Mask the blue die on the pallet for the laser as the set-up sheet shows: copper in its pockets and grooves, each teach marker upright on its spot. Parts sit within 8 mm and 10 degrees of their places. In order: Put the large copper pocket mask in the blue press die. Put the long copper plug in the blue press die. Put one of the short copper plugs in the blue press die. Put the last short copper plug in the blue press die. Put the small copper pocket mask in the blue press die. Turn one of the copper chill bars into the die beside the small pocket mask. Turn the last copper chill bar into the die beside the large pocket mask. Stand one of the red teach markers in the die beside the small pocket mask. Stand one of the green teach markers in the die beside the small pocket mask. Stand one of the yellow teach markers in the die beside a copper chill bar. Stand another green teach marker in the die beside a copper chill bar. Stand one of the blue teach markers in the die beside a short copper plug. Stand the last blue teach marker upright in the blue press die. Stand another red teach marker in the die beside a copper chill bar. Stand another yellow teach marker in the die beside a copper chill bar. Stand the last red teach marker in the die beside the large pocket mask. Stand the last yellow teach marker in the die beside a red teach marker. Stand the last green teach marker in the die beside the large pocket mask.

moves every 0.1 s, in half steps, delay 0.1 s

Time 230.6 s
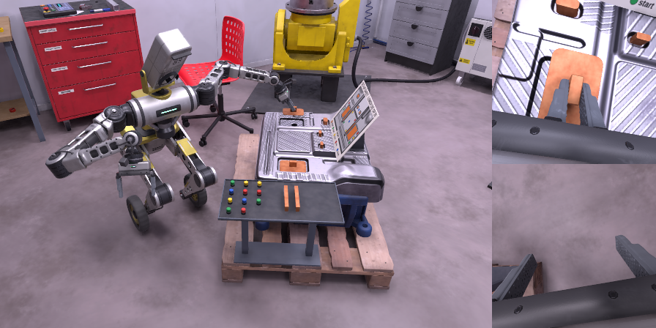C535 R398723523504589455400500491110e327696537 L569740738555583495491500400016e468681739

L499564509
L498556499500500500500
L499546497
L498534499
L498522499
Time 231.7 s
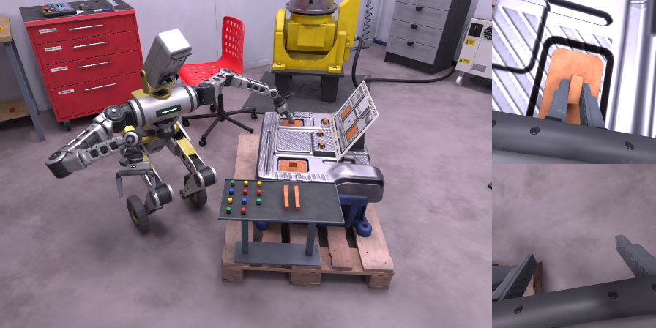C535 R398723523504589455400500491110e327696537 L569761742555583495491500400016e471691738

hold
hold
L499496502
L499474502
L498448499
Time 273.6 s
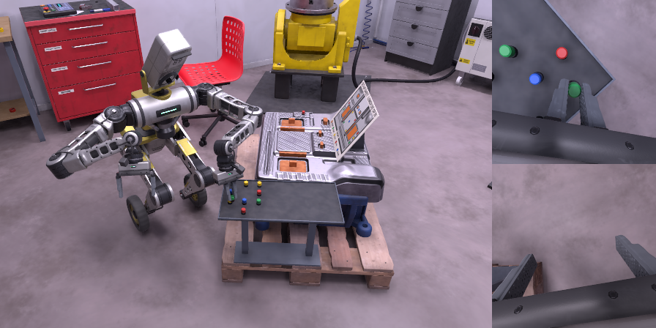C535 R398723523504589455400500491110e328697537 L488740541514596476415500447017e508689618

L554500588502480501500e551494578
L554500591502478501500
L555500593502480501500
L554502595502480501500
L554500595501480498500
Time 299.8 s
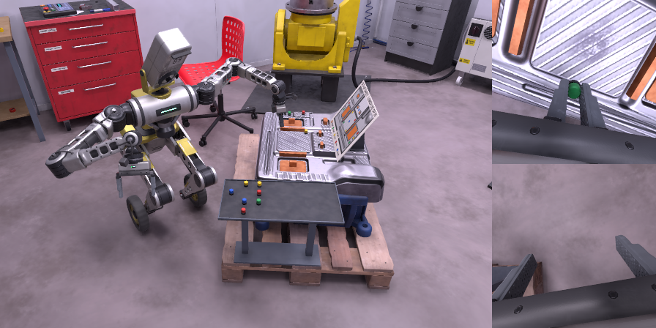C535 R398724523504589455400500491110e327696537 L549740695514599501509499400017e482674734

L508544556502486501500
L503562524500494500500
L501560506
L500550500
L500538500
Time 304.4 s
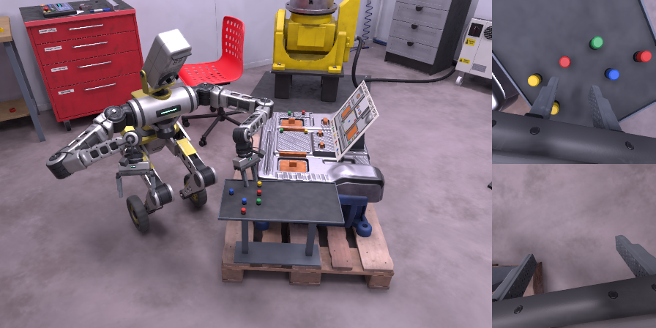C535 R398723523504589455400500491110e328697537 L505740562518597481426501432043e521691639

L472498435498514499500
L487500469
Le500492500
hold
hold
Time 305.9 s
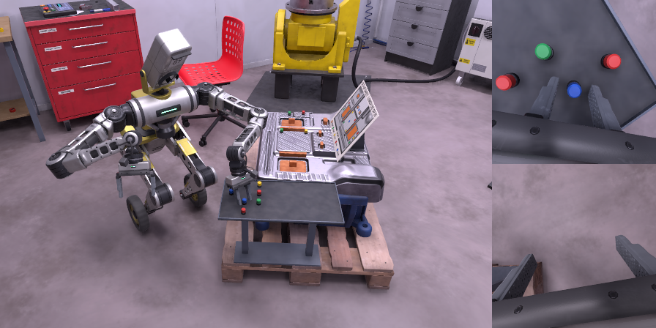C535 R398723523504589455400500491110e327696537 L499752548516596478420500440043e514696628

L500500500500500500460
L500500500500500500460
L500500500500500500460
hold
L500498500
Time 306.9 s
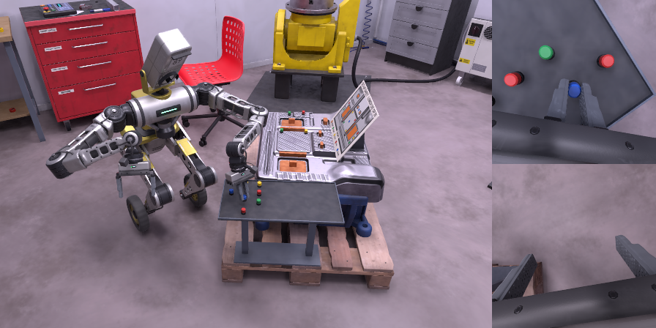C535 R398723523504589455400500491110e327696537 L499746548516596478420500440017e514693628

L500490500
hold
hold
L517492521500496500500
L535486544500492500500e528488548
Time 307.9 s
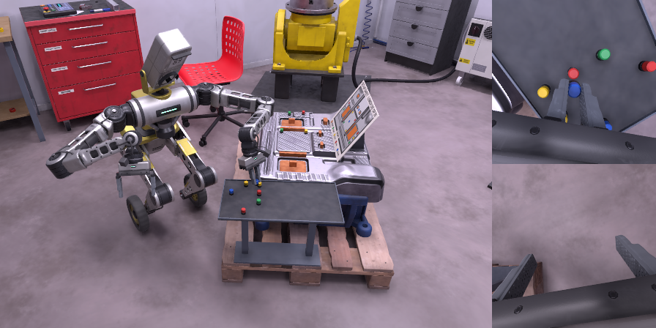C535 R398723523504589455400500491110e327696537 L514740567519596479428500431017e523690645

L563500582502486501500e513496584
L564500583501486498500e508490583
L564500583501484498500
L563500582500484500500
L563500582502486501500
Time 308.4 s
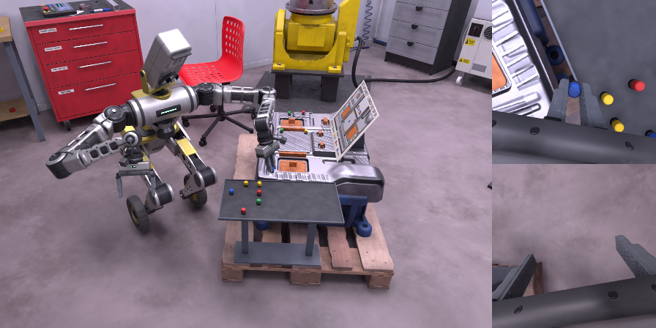C535 R398723523504589455400500491110e327696537 L531740591522596483438500421017e526688670

L564500583500486500500
L564500583500484500500
L563500585500484500500
L564500583500486500500
L563500585501486498500
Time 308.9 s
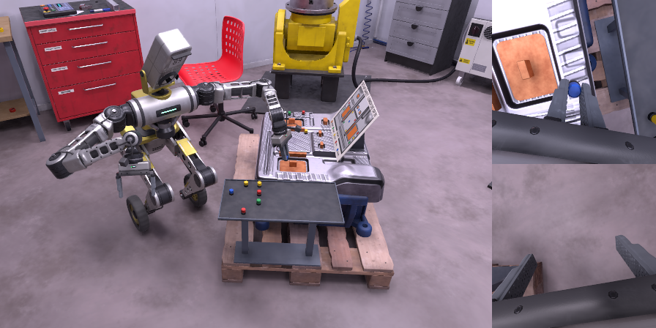C535 R398723523504589455400500491110e327696537 L549740614524596486450499413017e522686691

L563500582501484498500
L563500582500484500500
L563500585500486500500
L563500585500486500500
L563500582501486498500
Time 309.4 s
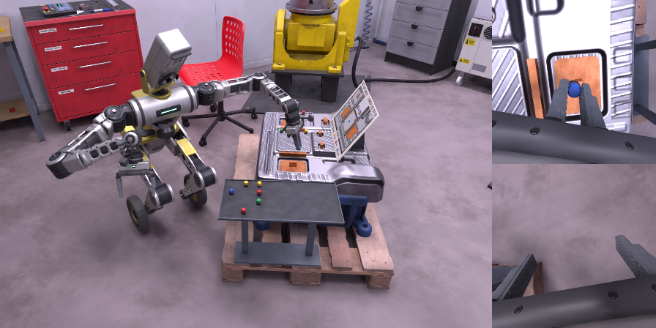C535 R398723523504589455400500491110e327696537 L567740637525596489463500407017e516683704

L562500583501484498500
L563500585500484500500
L564500583500486500500
L564500583501486498500
L562500583501484498500
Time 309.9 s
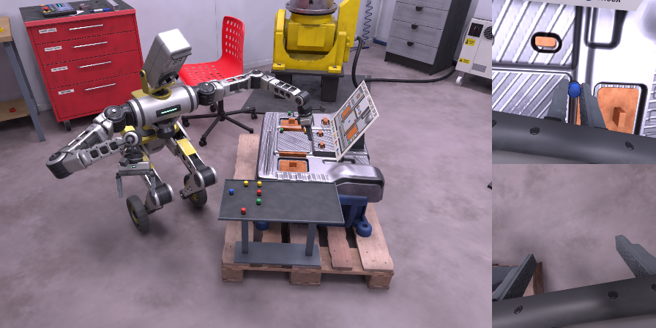C535 R398723523504589455400500491110e327696537 L584740660527596493476500403017e513682709

L562500583500484500500
L561502578500486500500
L555512572501488498500
L538534550501490498500
L521554526
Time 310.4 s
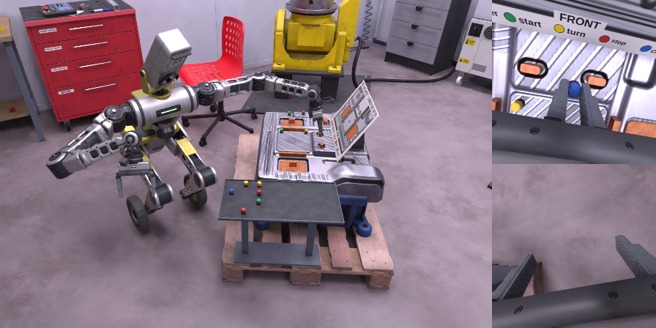C535 R398723523504589455400500491110e327696537 L600742682527596497489500401017e516683705

L509558508
L501550503
L500538500
L500526500
hold
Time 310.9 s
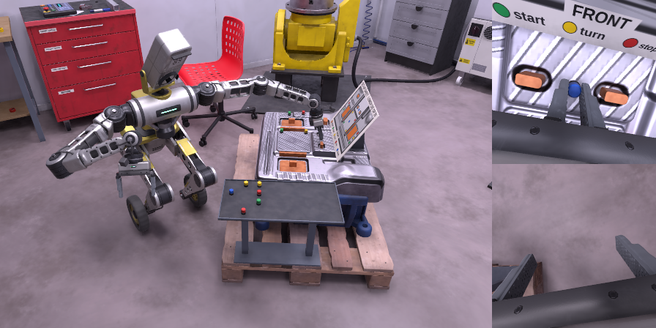C535 R398723523504589455400500491110e327696537 L602755684528596497490500400017e518687701

L498504499
hold
hold
L500500500500500500500
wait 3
L500500500500500500517
hold
hold
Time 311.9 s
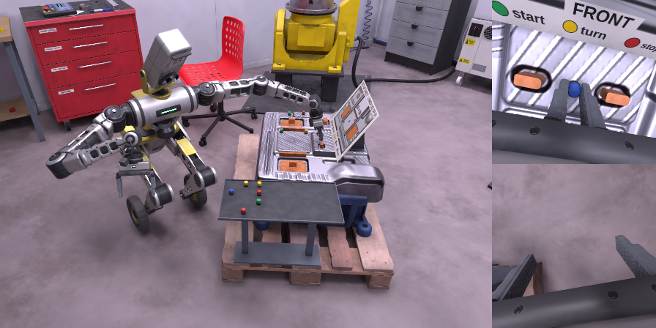C535 R398723523504589455400500491110e327696537 L602755684528596497490500400018e518687701

hold
L500492500
L498472499501500503500
L495450494501500503509
L482436480500504500500
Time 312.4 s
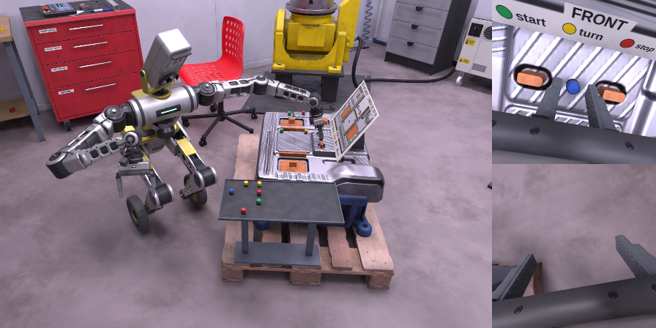C535 R398723523504589455400500491110e327696537 L602751684527596497490500400036e518686701

L464440463500508500500
L445466443501512503500
L432490429501516503500
L426500425501516503500
L426500425501516503500
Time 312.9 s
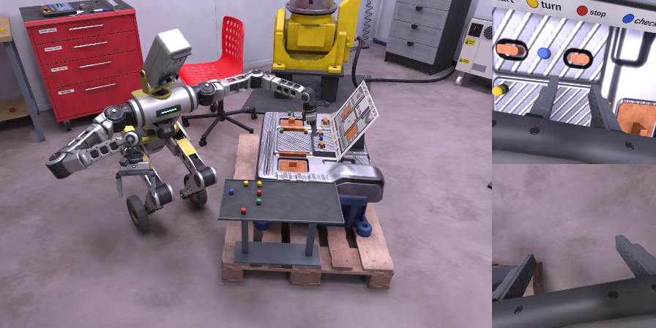C535 R398723523504589455400500491110e328696537 L588741670526596495480500402043e513681709

L427500423499516504500
L427500423499516504500
L425500422499518504500
L427500423501518503500
L426500425501516503500
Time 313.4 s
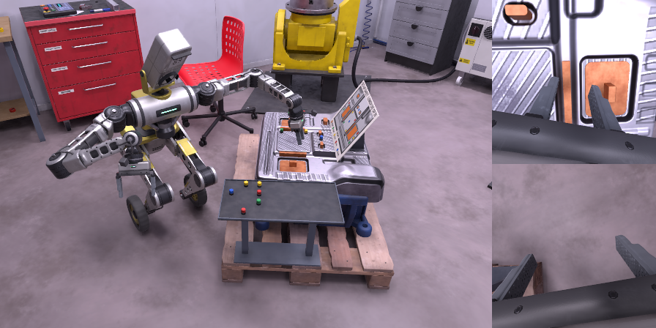C535 R398723523504589455400500491110e328696537 L568741649522597492465500406043e512680711

L426500425502516504500
L426500425502516504500
L428500424501516503500
L427500426501518503500
L426498425501518503500
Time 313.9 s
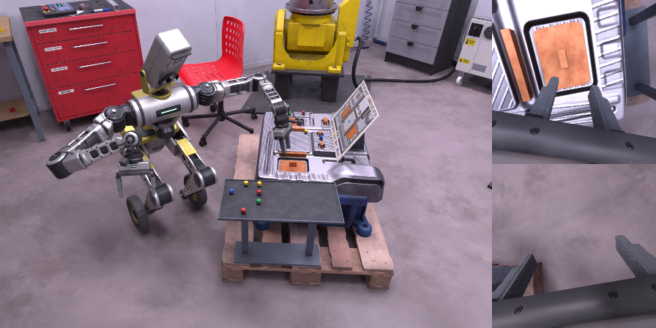C535 R398723523504589455400500491110e328696537 L547741627519598490451500413043e516684704

L427498423501516503500e527514443
L426500425501516503500
L427498426501516503500
L427500426502516504500
L427498423502516504500
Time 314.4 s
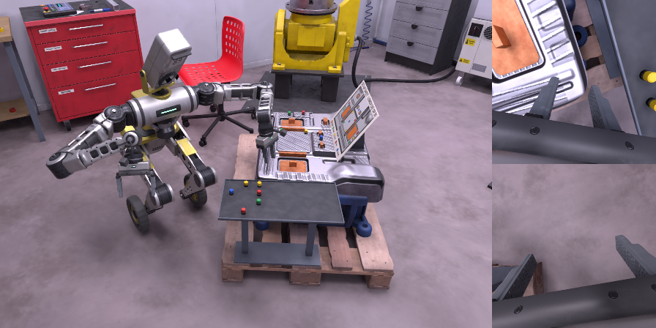C535 R398723523504589455400500491110e328696537 L527740607515598488438500422043e523689687

L426498425501516503500
L427498426502516501500
L427500426502516501500
L427500426501516503500e491506404
L427498426501518503500
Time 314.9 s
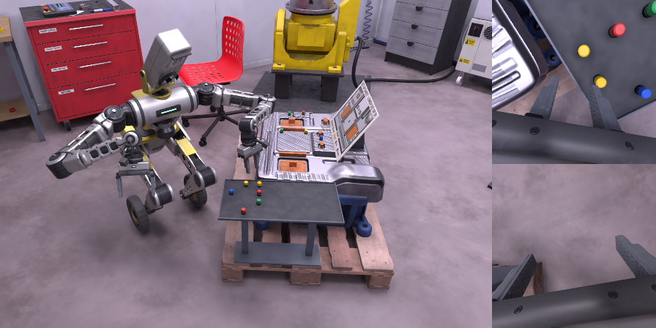C535 R398723523504589455400500491110e328696537 L506740586511599488426500432043e525694662

L427498426502518501500
L429500427502516501500
L433498432501514503500
L447498447501512503500
L472500474500506500500
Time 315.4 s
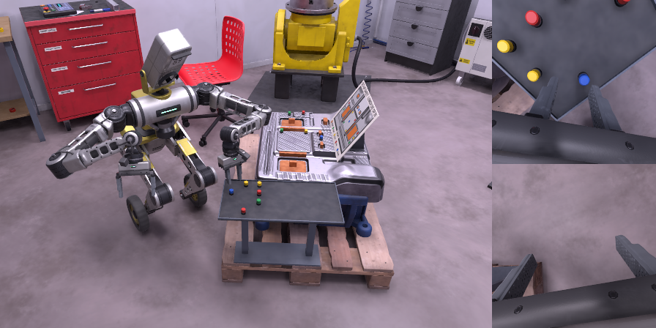C535 R398723523504589455400500491110e328696537 L487739566507599489417500444043e518696636

hold
hold
hold
L502520501
L500538500
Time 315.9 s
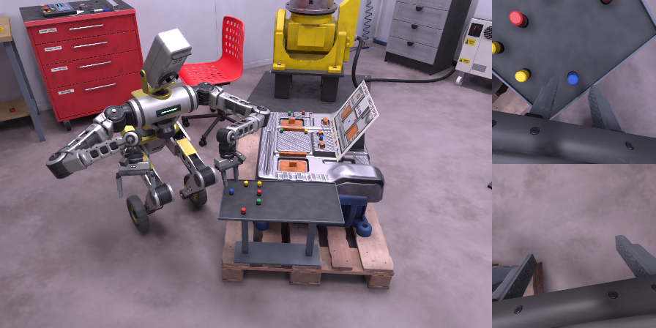C535 R398723523504589455400500491110e327696537 L485740564508599488416500446043e516696632

L501544498
L500540500e499512504
L500534500
L502526501
L500516500
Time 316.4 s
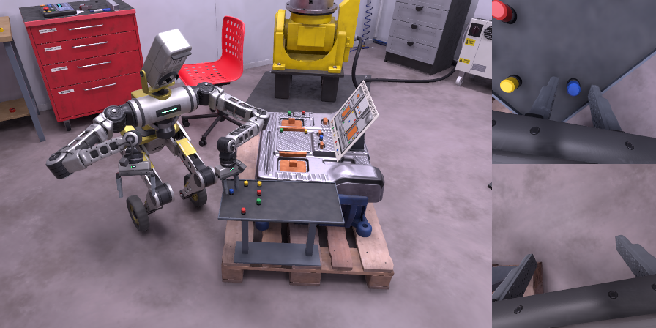C535 R398723523504589455400500491110e327696537 L485751564508599488416500446043e516700633

hold
hold
L500500500500500500460
L500500500500500500460
L500500500500500500460
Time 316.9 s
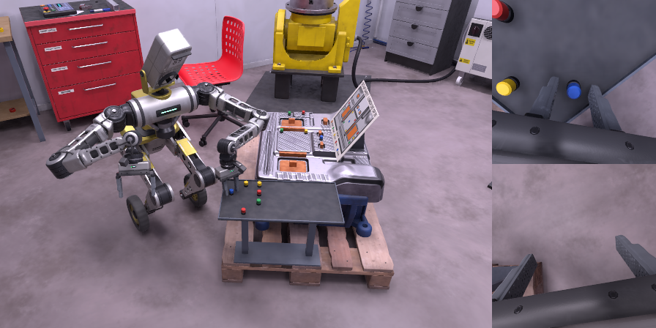C535 R398723523504589455400500491110e327696537 L485752564508599488416500446029e516701633

L500500500500500500482
L500496500
L500482500
L500468500
L502456501
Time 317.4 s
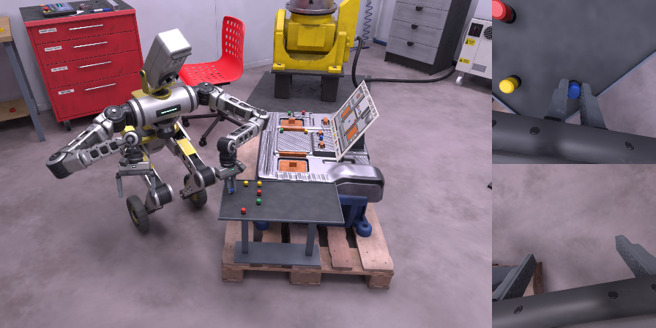C535 R398723523504589455400500491110e327696537 L485750564508599488416500446017e516700633

L500454500
L500470500
hold
hold
L514492522500496500500
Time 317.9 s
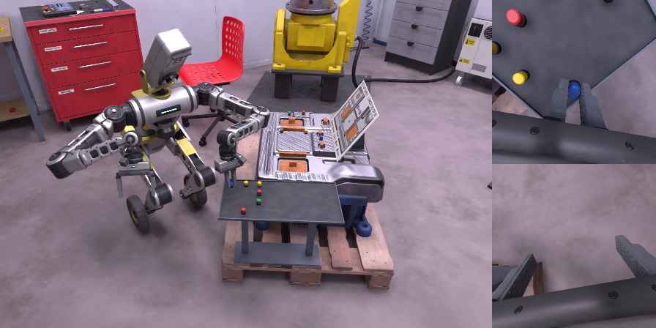C535 R398723523504589455400500491110e327696537 L485742564508599488416500446017e516697633

L532484546500490500500
L544488564500486500500
L548498574500482500500
L554500581502480501500e527492591
L558500586502480501500e521488597
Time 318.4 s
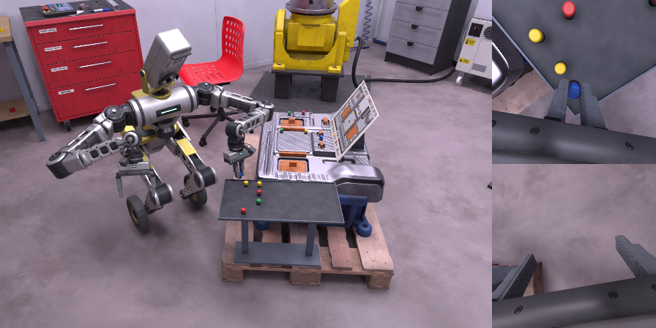C535 R398723523504589455400500491110e327696537 L495740579509599489423500436017e522696647

L558500588500480500500e513488601
L558502588500482500500e505486603
L558500588502482501500e497480603
L559500587502480501500e490476602
L557500587501480498500
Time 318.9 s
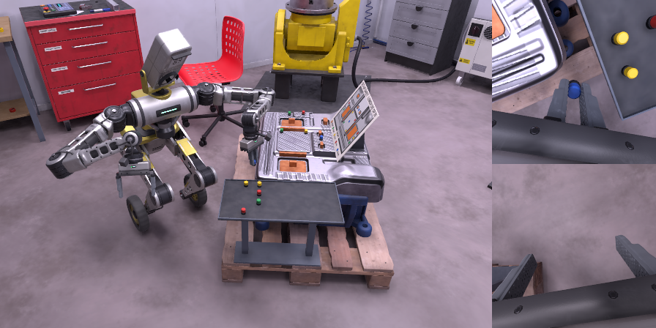C535 R398724523504589455400500491110e327696537 L511740604510599491437499423017e525692676

L557500587501480498500
L559500587500480500500
L558500588500480500500
L558500588500480500500
L558500588502480501500
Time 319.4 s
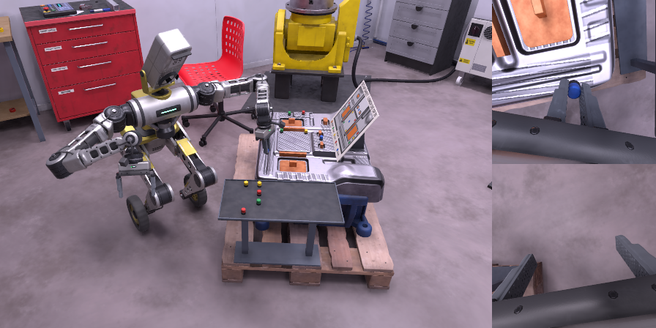C535 R398723523504589455400500491110e327696537 L528740629512599493453500412017e517684702

L558500588503480499500
L558500588501480498500
L559500587500480500500
L559500587500480500500e462484537
L558500588501480498500e466488532
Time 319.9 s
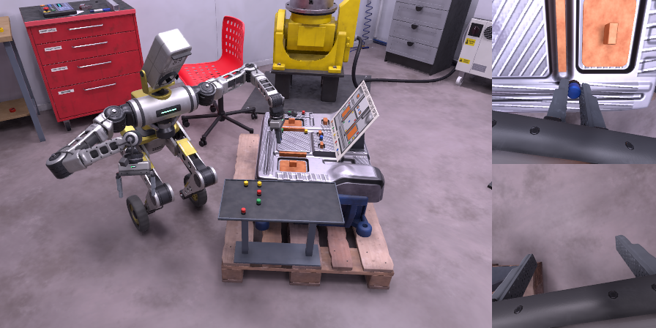C535 R398723523504589455400500491110e327696537 L542740651513599496469500405017e505676718

L558500588501480498500e470488526
L558500588500480500500e478490519
L557502587500480500500e484496513
L555508582500482500500e494500505
L548522572501484498500
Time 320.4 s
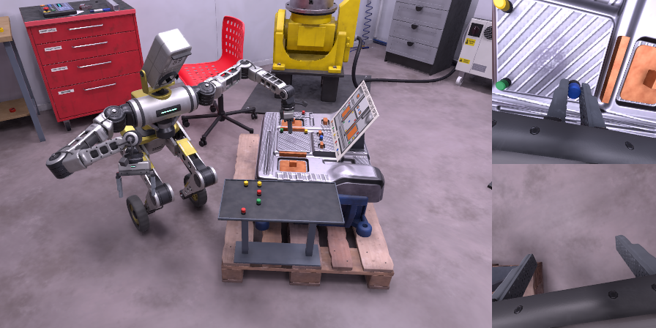C535 R398723523504589455400500491110e327696537 L560740678513599498489499401017e498674724

L530544545501490498500
L511562520
L502562504500498500500
L500552500
L500538500
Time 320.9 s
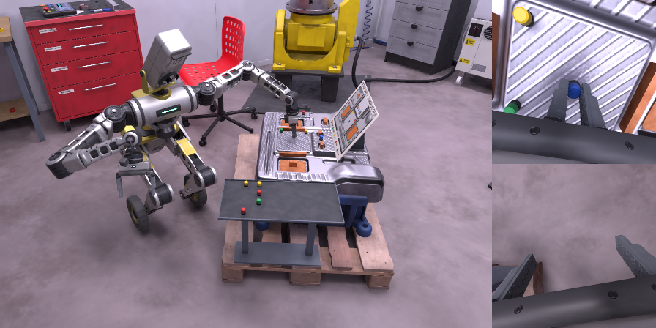C535 R398723523504589455400500491110e327696537 L565754686514599499496500400017e500675723

L500526500
hold
L500504500
hold
hold
hold
L500500500
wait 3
L500502500500500500517
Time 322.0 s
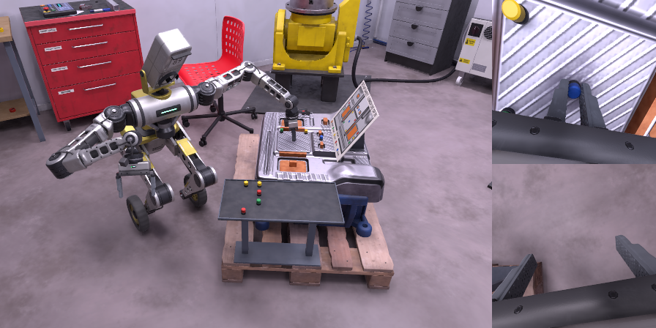C535 R398723523504589455400500491110e327696537 L565758686514599499496500400017e502675722

hold
L500500500
hold
L500490500
L500468500
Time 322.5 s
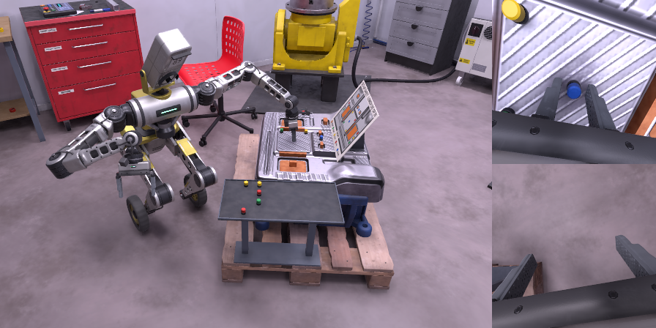C535 R398723523504589455400500491110e327696537 L565758686514599499496500400034e502675722

L498444496500502500509
L492426483
L484428463500506500500
L473458430500512500500
L464486407500516500500
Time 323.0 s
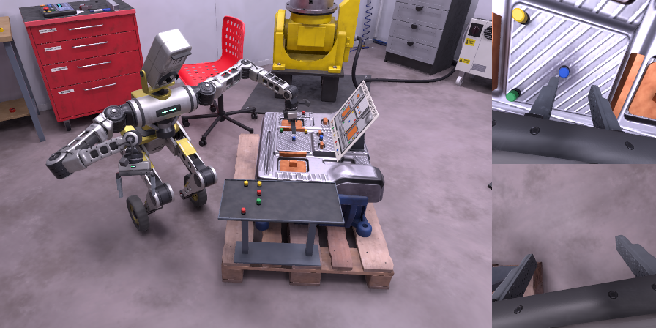C535 R398723523504589455400500491110e327696537 L563742680514599499492500400043e499673724

L460498400502516501500
L459498401502516501500
L459500401500516500500
L459500401499518502500
L460498400499518502500
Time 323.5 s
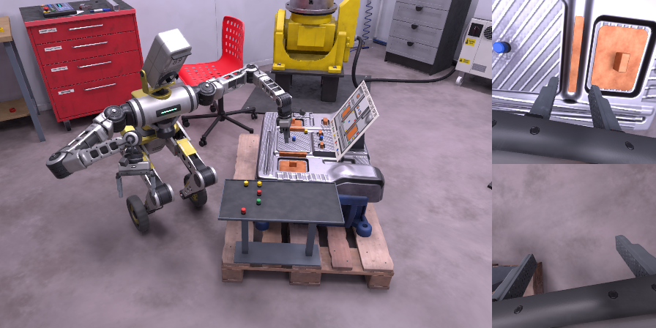C535 R398723523504589455400500491110e327696537 L552741652514599497477500403043e507677717

L460498400500516500500
L459500401500516500500
L459498401498516499500
L460498400498518499500
L460498400499518502500e533524416
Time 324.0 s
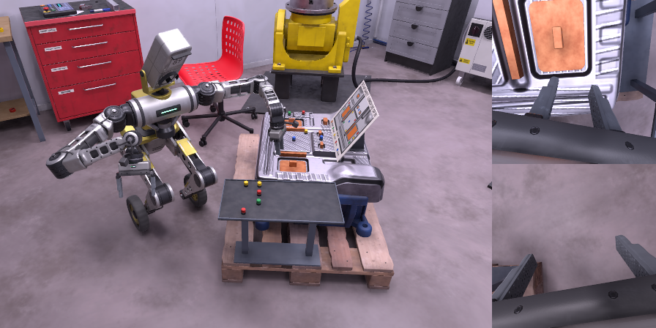C535 R398723523504589455400500491110e327696537 L540740625513599495461500408043e518685700

L460498400499516502500e528518413
L460498400500516500500
L459500401500516500500
L459498401498518499500
L459498401498518499500
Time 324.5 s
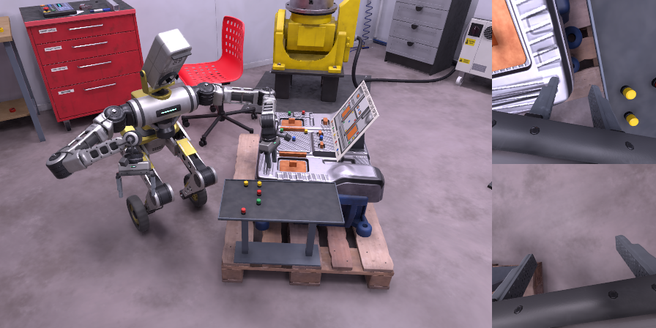C535 R398723523504589455400500491110e328696537 L529740597512599493447500415043e525692675

L459498401500516500500
L459498401500516500500
L462498404500516500500
L465498410500516500500e477494414
L469498428498512499500
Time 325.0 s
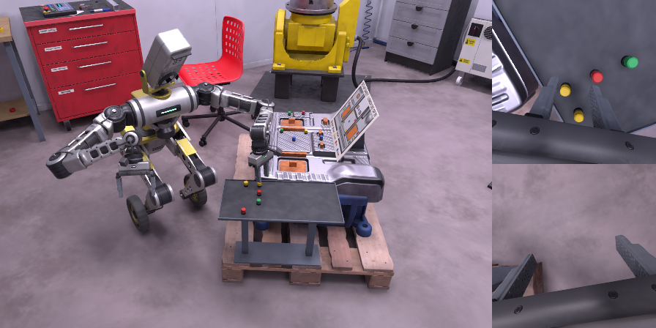C535 R398723523504589455400500491110e328696537 L518740569510599492434501425043e523695647

L484498463497506501500
hold
hold
hold
L500520500
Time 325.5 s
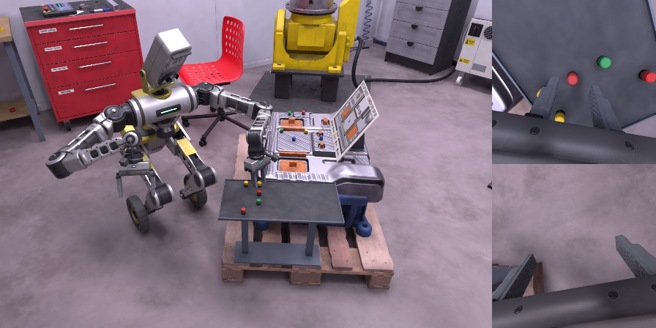C535 R398723523504589455400500491110e327696537 L515739562510599490431500428043e520694638

L500540500
L500546500
L500540500
L500534500
L500526500
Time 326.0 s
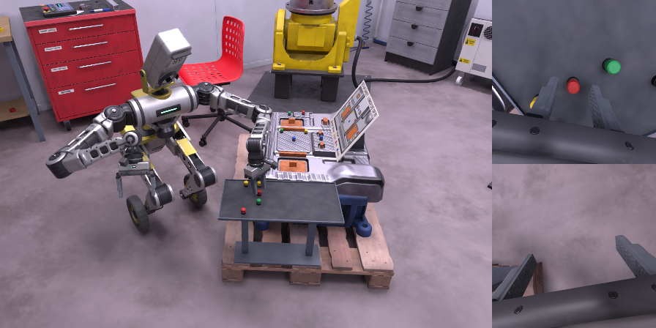C535 R398723523504589455400500491110e327696537 L515749562510599490431500428043e519698639

L499516502
hold
hold
L500500500500500500460
L500500500500500500460
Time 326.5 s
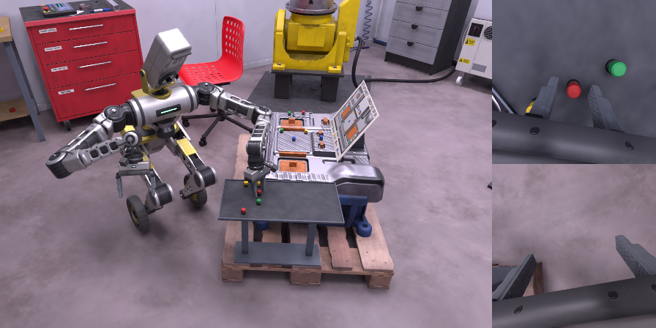C535 R398723523504589455400500491110e327696537 L515752562510599490431500428038e519700639

L500500500500500500478
hold
L500496500
L500482500
L501468498
L502456501
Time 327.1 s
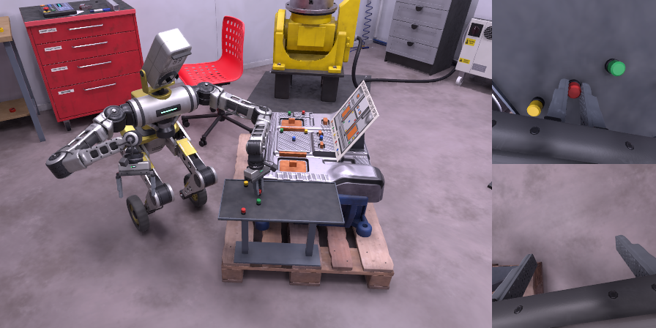C535 R398723523504589455400500491110e327696537 L515751562510599490431500428017e519699639

L500454500
L500470500
hold
hold
L514492522500498500500
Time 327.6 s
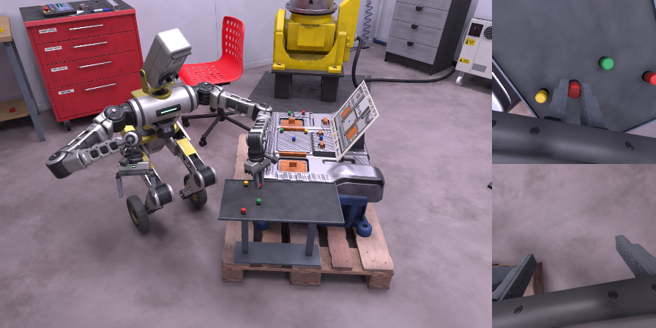C535 R398723523504589455400500491110e327696537 L515742562510599490431500428017e519696639

L532484546500494500500e520484545
L542488563500490500500
L547496573500488500500
L551500581500488500500
L556500585500488500500
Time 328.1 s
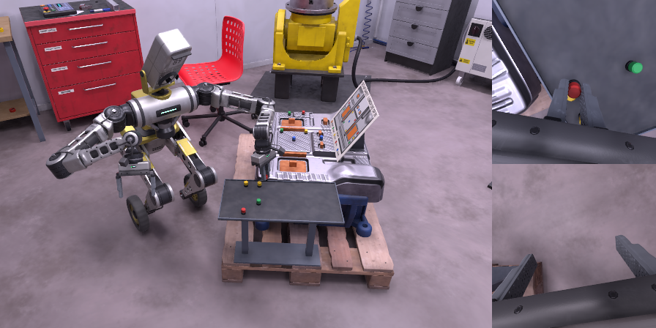C535 R398723523504589455400500491110e327696537 L523740575510599491436499423017e524694652

L557500587502486501500
L557500587502486501500
L557500587501486498500
L557502587501488498500
L557500587500488500500
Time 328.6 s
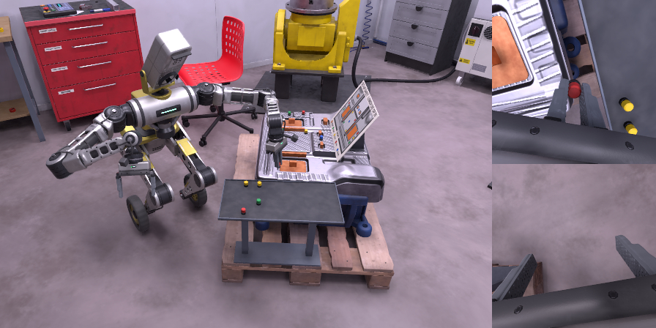C535 R398723523504589455400500491110e327696537 L539740600512599492446500416017e525692675

L557500587500486500500
L557500587502486501500
L557500587502486501500
L557498587501486498500
L557500587501488498500
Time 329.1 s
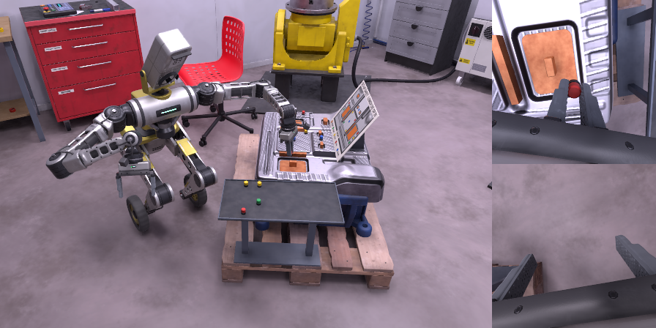C535 R398723523504589455400500491110e327696537 L555740624512599494458500409017e521688694

L557500587500488500500
L557500587500486500500
L557500587500486500500
L558502586500486500500
L553512582501488498500
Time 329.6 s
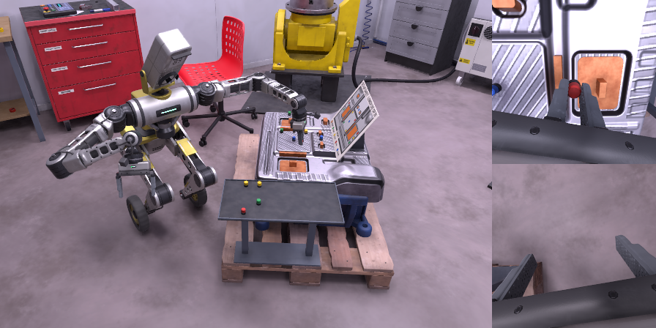C535 R398723523504589455400500491110e327696537 L570740648513599496469500405017e516683705

L546524571501490498500
L530544545
L512560518500496500500
L501562503
L500550500
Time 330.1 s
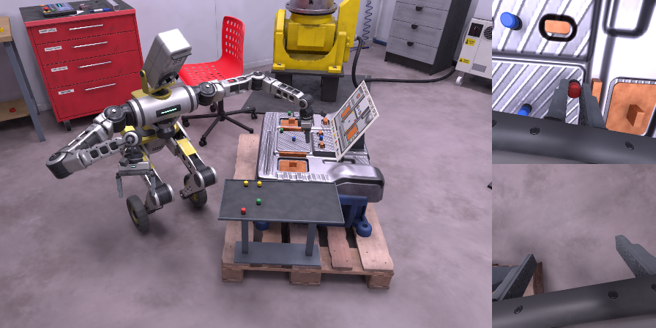C535 R398723523504589455400500491110e327696537 L580749664513599497477500403017e515683706

L500538500
L498526499
L498512499
hold
hold
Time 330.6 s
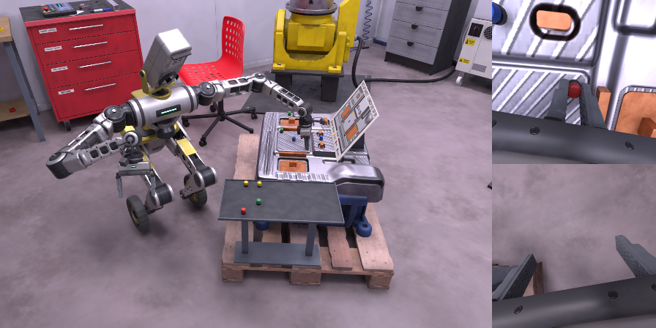C535 R398723523504589455400500491110e327696537 L580758664514599497478500403017e516685705

hold
L500502500500500500517
hold
hold
L500500500
L500488500
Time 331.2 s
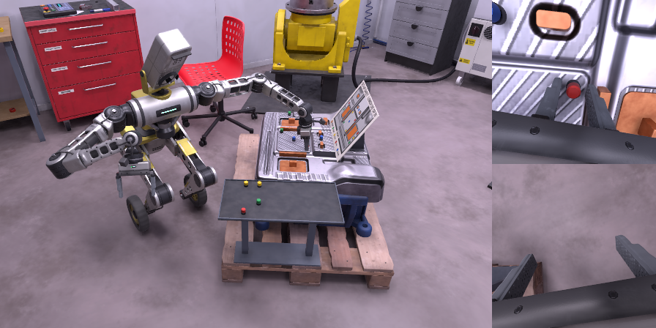C535 R398723523504589455400500491110e327696537 L580759664514599497478500403034e516685705

L500464500
L495438497500502500509
L489422488
L473432469500506500500
L450462446500512500500
